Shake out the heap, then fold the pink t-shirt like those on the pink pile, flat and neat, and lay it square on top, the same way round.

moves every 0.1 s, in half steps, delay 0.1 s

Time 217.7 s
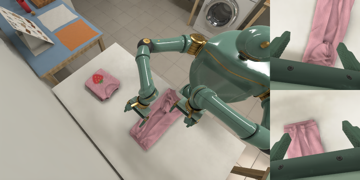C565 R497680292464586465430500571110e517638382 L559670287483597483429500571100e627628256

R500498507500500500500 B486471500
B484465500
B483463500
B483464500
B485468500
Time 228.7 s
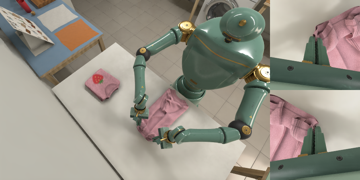C565 R506714290495586450400499507003e514660388 L531716264449586496495502600003e631664272

R532450531496466499500 L533450529499534504500
R530446530497468500500 L533446529499532504500
R530442530496468502500 L533442529498532503500
R532442531496468502500 L532440531498532503500
R532444531496468502500 L532442531499532504500
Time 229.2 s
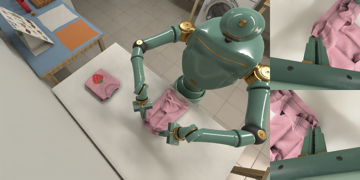C565 R515699299511584446403496474003e508654400 L541702273447584512527504596003e642658265

R533450532497468500500 L535450531499532504500
R535460533496468502500 L536460532496532505500
R537470535496470502500 L538470536495530504500
R541478538495470506500 L542480541492528504500
R545486543494472511500 L545486543490528507500
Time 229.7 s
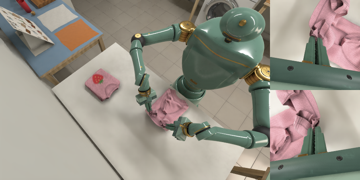C565 R523690307522582448413493451003e507651406 L549692281448582523550507586003e648655263

R548490546495474514500 L549490544487528508500
R548492546495474514500 L551492545485526506500
R545494543495472514500 L546496542485526506500
R540498540494472515500 L540500537485528506500
R535506533494470515500 L535508531485528506500
